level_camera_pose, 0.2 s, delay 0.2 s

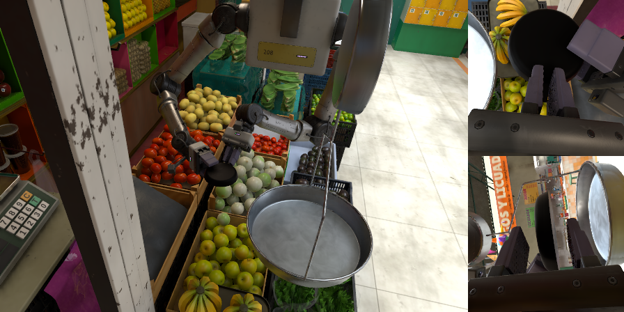R -37 679 841, 60 0 -80, 0 100 0, 50. L 20 663 874, -35 64 -68, -89 0 46, 11. Base. Camera 1911, 3 59 80, 100 -5 0
R491670460560500420500600500050 L505666469465564432411500546011 B500500500

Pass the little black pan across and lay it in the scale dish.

R484670470561500420500600500050 L517667464477564427405500530001
